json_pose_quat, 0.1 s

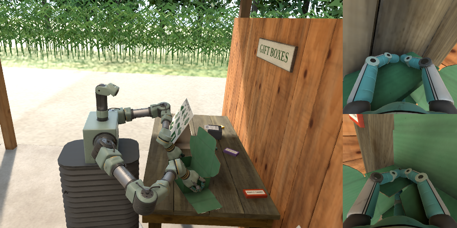R 563 -250 23, 69 19 -70, -72 32 -62, 0, tips 0 -6 145, 4 3 145, -11 2 146. L 502 -20 21, 54 5 -84, 61 66 44, 10, tips 0 10 145, 10 -4 141, -16 -9 143. Base. Camera 168 -1367 904, 17 92 -36, 99 -16 5
{"right": {"position": [0.563, -0.250, 0.023], "rotation": [0.360, -0.565, 0.728, -0.147], "gripper": 0.000, "thumb": [0.000, -0.006, 0.145], "index": [0.004, 0.003, 0.145], "middle": [-0.011, 0.002, 0.146]}, "left": {"position": [0.502, -0.020, 0.021], "rotation": [0.249, 0.387, 0.877, 0.140], "gripper": 0.010, "thumb": [0.000, 0.010, 0.145], "index": [0.010, -0.004, 0.141], "middle": [-0.016, -0.009, 0.143]}, "base": [0.000, 0.000, 0.000]}

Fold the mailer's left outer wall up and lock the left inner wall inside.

{"right": {"position": [0.563, -0.247, 0.005], "rotation": [0.387, -0.552, 0.724, -0.146], "gripper": 0.025, "thumb": [0.000, 0.015, 0.132], "index": [-0.020, -0.012, 0.124], "middle": [0.020, -0.011, 0.123]}, "left": {"position": [0.501, -0.025, 0.006], "rotation": [0.279, 0.392, 0.860, 0.172], "gripper": 0.000, "thumb": [0.000, 0.003, 0.142], "index": [0.011, -0.006, 0.142], "middle": [-0.018, -0.010, 0.144]}}
